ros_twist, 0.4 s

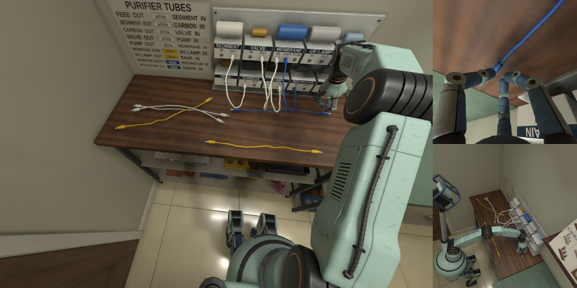R 605 -253 43, 2 -31 -95, 100 9 0, 11, tips 0 -27 143, 6 3 146, -7 1 145. Base. Head 6 60. Camera 45 217 565, 49 5 -87, 10 -100 0

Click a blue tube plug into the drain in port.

twist: {linear: {x: 0.000, y: 0.000, z: 0.000}, angular: {x: 0.00, y: 0.00, z: 0.00}}
gripper: {position: 0.015}
thumb: {thumb_x: 0.000, thumb_y: -0.008, thumb_z: 0.001}
index: {index_x: 0.000, index_y: 0.000, index_z: 0.000}
middle: {middle_x: 0.000, middle_y: 0.000, middle_z: 0.000}
cmd_vel: {linear: {x: 0.000, y: 0.000}, angular: {z: 0.000}}
head: {pan: 0.00, tilt: 0.00}
